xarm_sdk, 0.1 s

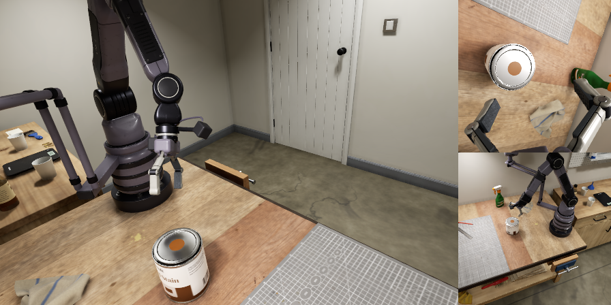R 213 -352 1114, -9 -49 -87, -15 -85 50, 92. Camera 373 -790 1418, -6 88 -46, 99 1 -11
arm.set_servo_cartesian([212.7, -351.6, 1114.5, 150.2, 0.0, -10.0])
arm.set_gripper_position(850)

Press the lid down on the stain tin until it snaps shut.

finish()
